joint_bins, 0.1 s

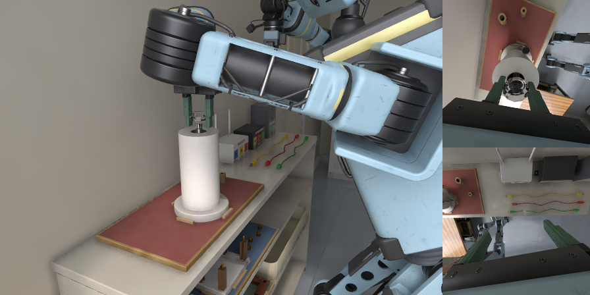R joints 170 77 -106 121 -59 115 -131, 324 -380 365, 0 0 -100, 0 -100 0, 110. L joints 132 22 -90 102 106 -93 -17, 448 50 258, 0 0 -100, -99 12 0, 45. Torso joints 416. Base. Camera 168 808 446, 27 -91 -30, -96 -28 -1

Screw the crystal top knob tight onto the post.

128 128 128 128 128 128 128 255 127 128 130 128 127 126 84 82 127 128 128 128
